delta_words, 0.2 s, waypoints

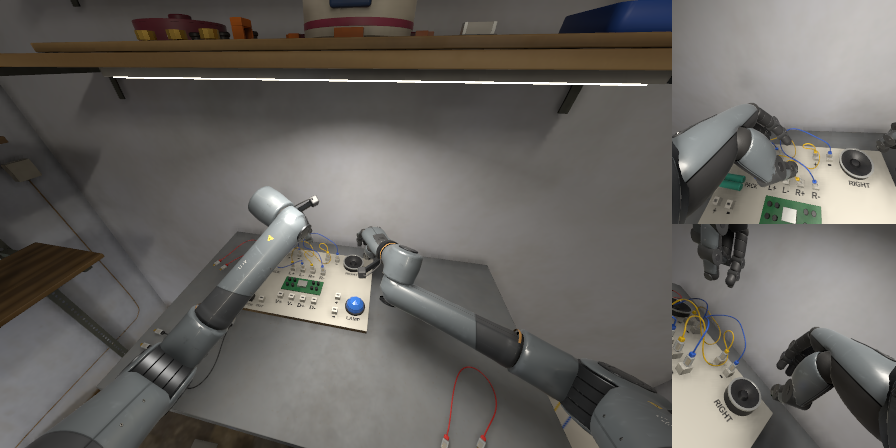R 90 484 532, -12 87 48, -21 -49 84, 23, tips 17 27 123, 25 67 124, 6 67 125, -13 40 67. L -86 427 533, 37 92 10, 30 -2 -95, 14, tips 17 -25 124, 25 -68 125, 6 -44 75, -13 -40 67. Base. Head 0 36. Camera 1471, 0 59 81, 100 0 0

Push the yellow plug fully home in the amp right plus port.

R open 1t500500500i500500500m500499500r500500500 L left 1 down 2 tipnear 1 tipright 1 close 1t500500500i500500500m500500500r500500500 B500500500
